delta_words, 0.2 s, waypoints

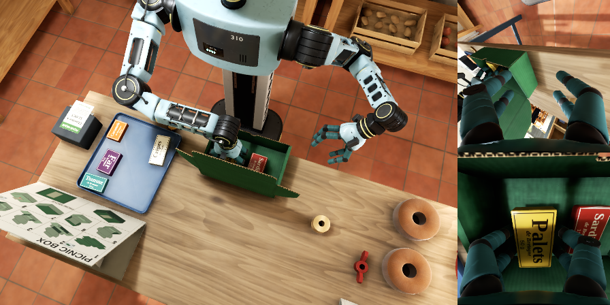R -35 1053 375, 0 100 1, 94 0 -34, 50, tips 18 -32 131, 19 34 131, -19 35 131, -19 -32 131. L 273 991 374, -66 74 -13, 69 51 -52, 67, tips 19 42 131, 19 -42 131, -19 -42 131, -19 42 131. Base. Camera 1960, -3 94 35, 100 3 0

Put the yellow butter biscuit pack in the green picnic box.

R right 1 down 27 tipaway 0 close 15t500510498i500484497m500485497r500515497 L right 1 tipaway 0 open 1t500500500i500500500m500499500r500500500 B500500500
